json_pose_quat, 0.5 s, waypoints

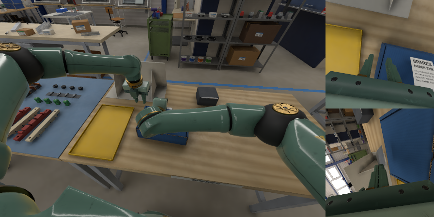R 493 129 1032, 82 8 -57, -56 -5 -82, 0. L 547 267 999, 16 1 -99, 9 -100 0, 32. Base. Head 17 46. Camera 127 23 1427, 67 20 -72, 28 -96 0
{"right": {"position": [0.493, 0.129, 1.032], "rotation": [0.344, -0.654, 0.597, -0.314], "gripper": 0.000}, "left": {"position": [0.547, 0.267, 0.999], "rotation": [0.003, -0.996, -0.044, -0.082], "gripper": 0.032}, "base": [0.000, 0.000, 0.000], "head": [0.289, 0.802]}

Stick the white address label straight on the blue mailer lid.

{"right": {"position": [0.479, 0.127, 0.988], "rotation": [0.344, -0.654, 0.596, -0.314]}, "left": {"position": [0.547, 0.267, 0.998]}}
